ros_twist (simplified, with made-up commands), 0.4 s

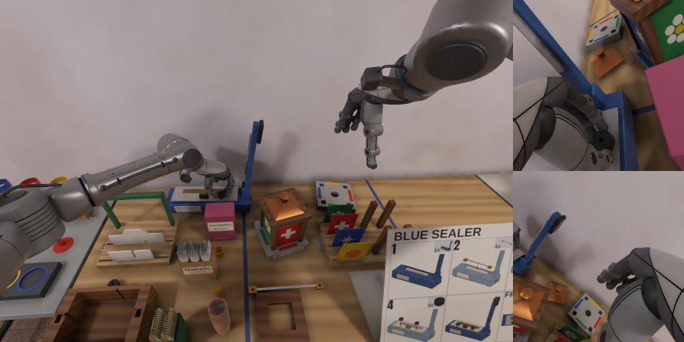R 508 -237 411, 0 0 -100, 100 0 0, 104, tips 9 -10 133, 25 112 135, 7 113 135, -11 113 131. L 719 60 84, -1 2 -100, -33 94 2, 21, tips 16 -35 134, 25 -73 135, 7 -70 135, -11 -44 70. Base. Head -6 40. Camera 141 -9 668, 76 -7 -65, -10 -100 0

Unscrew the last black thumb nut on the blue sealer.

right_twist: {linear: {x: 0.001, y: -0.001, z: 0.000}, angular: {x: 0.00, y: 0.00, z: 0.00}}
right_gripper: {position: 0.104}
right_thumb: {thumb_x: 0.000, thumb_y: 0.000, thumb_z: 0.000}
right_index: {index_x: 0.000, index_y: 0.000, index_z: 0.000}
right_middle: {middle_x: 0.000, middle_y: 0.000, middle_z: 0.000}
right_ring: {ring_x: 0.000, ring_y: 0.000, ring_z: 0.000}
left_twist: {linear: {x: -0.001, y: -0.005, z: 0.001}, angular: {x: -0.02, y: -0.03, z: 1.83}}
left_gripper: {position: 0.004}
left_thumb: {thumb_x: 0.004, thumb_y: -0.025, thumb_z: -0.007}
left_index: {index_x: -0.001, index_y: 0.016, index_z: -0.006}
left_middle: {middle_x: -0.002, middle_y: 0.016, middle_z: -0.006}
left_ring: {ring_x: 0.000, ring_y: 0.000, ring_z: -0.006}
cmd_vel: {linear: {x: 0.000, y: 0.000}, angular: {z: -0.002}}
head: {pan: 0.00, tilt: 0.00}
